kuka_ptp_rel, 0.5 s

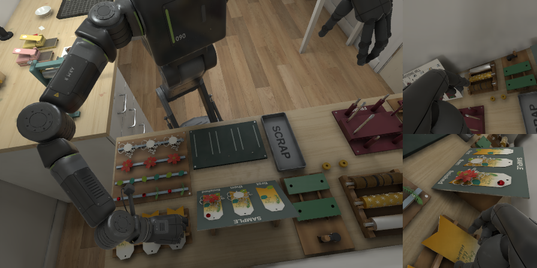R joints 75 54 -98 64 130 -53 -77, 517 -342 31, 0 0 -100, 38 93 0, 31, tips 15 15 125, 15 79 125, 6 44 75, -10 40 66, -21 39 60. L joints 105 53 -70 114 79 -97 58, 441 212 401, 0 0 -100, -100 0 0, 96, tips 15 12 123, 21 -106 124, 4 -106 125, -13 -107 122, -28 -104 102. Torso joints 374. Base. Camera 664 -251 747, -48 18 -86, 49 87 -9

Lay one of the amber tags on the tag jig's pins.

R: PTP_REL {A1 -1.79, A2 -0.96, A3 0.69, A4 -1.65, A5 0.38, A6 0.46, A7 -1.41}
R: GRIP(31.5)
L: PTP_REL {A1 -0.01, A2 -0.04, A3 -0.02, A4 -0.06, A5 -0.02, A6 0.01, A7 -0.02}
